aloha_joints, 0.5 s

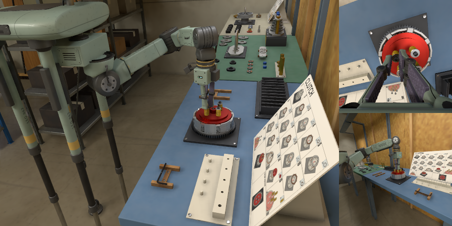R joints -54 105 72 109 70 101 136, 665 -27 134, 0 0 -100, 27 96 0, 15. Torso joints 617. Base. Camera 834 -919 605, -29 82 -49, 95 29 -8
[-0.934, 1.829, 1.264, 1.898, 1.223, 1.770, 2.380, 0.12, 0.617, 0.000, 0.000, 0.000]

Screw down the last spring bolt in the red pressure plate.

[-0.968, 1.950, 1.346, 1.891, 1.141, 1.650, 1.243, 0.12, 0.617, 0.000, 0.000, 0.000]
